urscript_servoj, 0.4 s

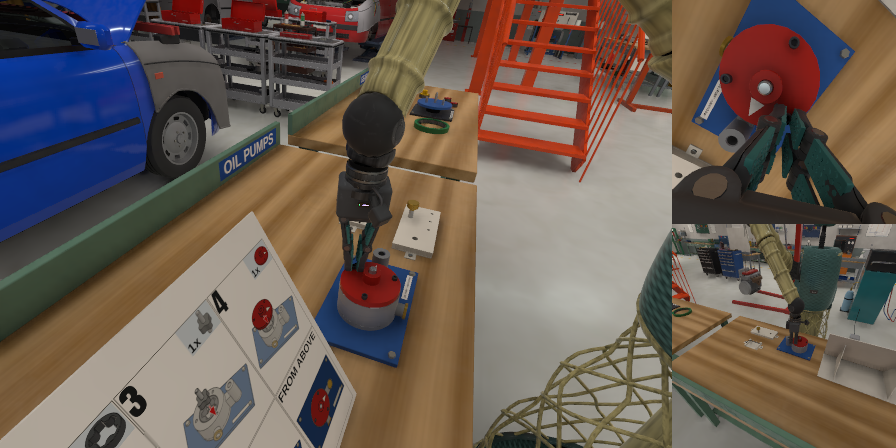R joints 132 15 30 116 -57 -38 -35, 641 -74 91, 0 1 -100, 99 12 1, 8. Torso joints 674. Base. Camera 633 423 477, 8 -83 -55, -99 -14 8
servoj([2.3023, 0.2623, 0.5237, 2.0293, -1.0015, -0.6555, -0.6072])
rq_move(237)
set_torso([0.674])
set_base([0.000, 0.000, 0.0000])

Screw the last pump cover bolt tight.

servoj([2.3725, 0.1313, 0.4163, 2.0480, -0.7906, -0.5324, -0.0193])
rq_move(255)
set_torso([0.673])
set_base([0.000, 0.000, -0.0001])
